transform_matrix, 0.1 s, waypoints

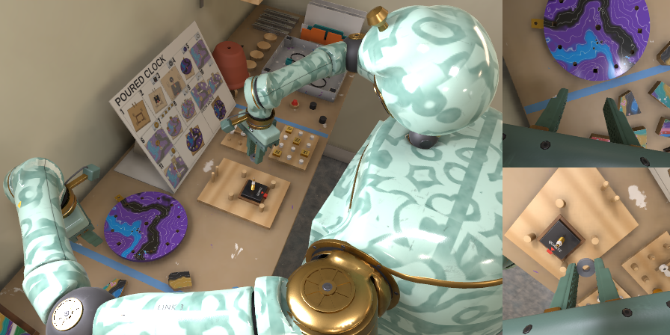R 404 -173 112, 0 -1 -100, 94 -34 0, 24. L 569 231 108, -8 -24 -97, -95 32 0, 50. Base. Camera 79 463 867, 31 -59 -75, -84 -54 9
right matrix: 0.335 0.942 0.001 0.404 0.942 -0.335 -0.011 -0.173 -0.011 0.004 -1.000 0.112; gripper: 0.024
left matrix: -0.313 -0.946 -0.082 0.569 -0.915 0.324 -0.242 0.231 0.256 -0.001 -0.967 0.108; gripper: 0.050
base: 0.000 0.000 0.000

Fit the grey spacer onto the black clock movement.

right matrix: 0.334 0.943 -0.001 0.388 0.942 -0.334 -0.013 -0.150 -0.013 0.004 -1.000 0.111; gripper: 0.018
left matrix: -0.311 -0.947 -0.082 0.569 -0.915 0.322 -0.242 0.231 0.255 0.000 -0.967 0.108
